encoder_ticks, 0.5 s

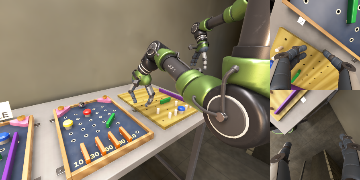R joints -14 73 3 10 -115 15, 684 -52 185, 0 0 -100, 100 0 0, 126, tips 0 -75 146, 12 74 147, -12 74 147. L joints 14 -11 119 -29 -80 -134, 409 354 68, 0 -1 -100, 47 88 -1, 45, tips 0 31 146, 12 -30 147, -12 -31 147. Torso joints 723. Base. Camera -129 412 336, 93 -5 -36, -5 -100 0
1888,2884,2078,2160,740,2220,126,0,-75,146,12,74,147,-12,74,147,2205,1920,3403,1720,1136,529,45,0,31,146,12,-30,147,-12,-31,147,723,0,0,2048

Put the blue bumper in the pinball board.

1888,2883,2080,2160,739,2220,126,0,-75,146,12,74,147,-12,74,147,1907,1923,3399,1614,978,765,45,0,32,146,12,-30,147,-12,-31,147,723,0,0,2048
